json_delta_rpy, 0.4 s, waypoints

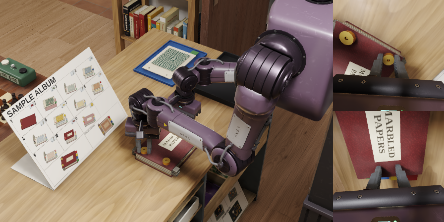R 431 -31 50, 0 0 -100, 100 0 0, 30. L 476 144 54, 0 0 -100, 90 43 0, 23. Base. Camera -226 1040 1204, 43 -63 -65, -83 -56 0

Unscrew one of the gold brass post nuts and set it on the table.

{"right": {"position": {"x": 0.0, "y": -0.2, "z": -2.8}, "rotation": {"roll": 0.0, "pitch": 0.1, "yaw": 0.1}, "grip": 0.27}, "left": {"position": {"x": 0.2, "y": -0.3, "z": 0.1}, "rotation": {"roll": 0.0, "pitch": 0.0, "yaw": 51.3}, "grip": 0.00}}
